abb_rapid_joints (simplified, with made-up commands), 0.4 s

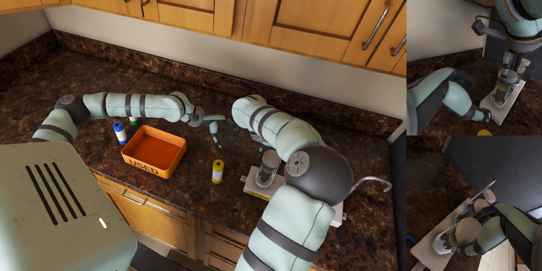R joints 129 39 -128 83 142 -103 167, 545 -213 175, 0 0 -100, 11 -99 0, 54, tips 13 5 105, 17 73 106, 3 72 105. L joints 86 46 -72 92 105 -34 65, 539 -68 186, -28 -71 -65, -93 36 0, 56, tips 13 -5 104, 18 -73 106, 3 -74 105. Torso joints 274. Base. Camera 78 -210 777, 57 29 -77, 46 -89 1
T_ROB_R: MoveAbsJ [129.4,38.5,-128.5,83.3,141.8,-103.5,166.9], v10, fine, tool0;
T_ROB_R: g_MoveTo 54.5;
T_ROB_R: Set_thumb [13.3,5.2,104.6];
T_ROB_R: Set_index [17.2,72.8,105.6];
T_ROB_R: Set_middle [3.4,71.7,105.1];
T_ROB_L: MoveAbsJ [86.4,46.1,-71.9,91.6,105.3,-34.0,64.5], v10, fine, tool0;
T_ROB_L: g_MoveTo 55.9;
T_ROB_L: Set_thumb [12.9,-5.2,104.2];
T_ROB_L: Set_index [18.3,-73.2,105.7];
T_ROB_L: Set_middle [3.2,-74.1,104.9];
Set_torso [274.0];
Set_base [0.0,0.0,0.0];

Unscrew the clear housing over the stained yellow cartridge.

T_ROB_R: MoveAbsJ [123.5,58.7,-114.3,105.3,102.9,-83.5,127.6], v300, fine, tool0;
T_ROB_R: g_MoveTo 35.4;
T_ROB_R: Set_thumb [14.5,33.8,100.2];
T_ROB_R: Set_index [17.2,55.7,104.6];
T_ROB_R: Set_middle [3.7,61.3,103.6];
T_ROB_L: MoveAbsJ [86.4,46.0,-71.9,91.5,105.5,-34.1,64.4], v10, fine, tool0;
T_ROB_L: g_MoveTo 56.0;
T_ROB_L: Set_thumb [12.3,-4.4,103.8];
T_ROB_L: Set_index [18.3,-73.4,105.7];
Set_base [-0.1,0.0,0.0];
